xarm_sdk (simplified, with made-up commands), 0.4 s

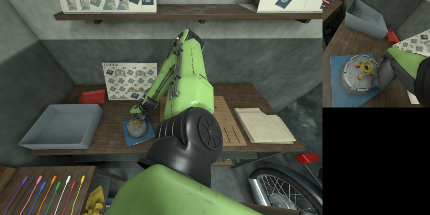R 370 -350 97, -6 4 -100, 100 -1 -6, 5, tips 18 32 106, 18 62 108, 6 44 74, -10 40 66. Base. Head -66 52. Camera 81 -69 704, 25 -56 -79, -91 -41 0
arm.set_servo_cartesian([369.6, -350.1, 96.5, -176.8, -2.0, 89.5])
arm.set_gripper_position(46)
arm.move_thumb(17.6, 32.3, 106.3)
arm.move_index(18.3, 61.5, 108.3)
arm.move_middle(5.9, 43.6, 74.1)
arm.move_ring(-9.8, 40.4, 65.7)
base.move(0.0, 0.0, 0.0)
head.move(-66.0, 52.1)

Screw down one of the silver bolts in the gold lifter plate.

arm.set_servo_cartesian([370.8, -349.4, 96.0, -180.0, 2.1, 105.1])
arm.set_gripper_position(51)
arm.move_index(18.2, 61.3, 108.2)
arm.move_middle(5.7, 43.9, 73.7)
arm.move_ring(-9.8, 40.1, 65.4)
